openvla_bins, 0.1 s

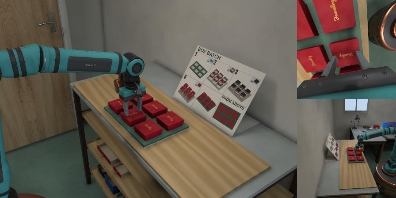R -70 51 1303, 0 87 50, -82 28 -50, 58. Camera 780, 0 -86 -50

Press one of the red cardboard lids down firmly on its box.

128 130 129 128 128 128 134
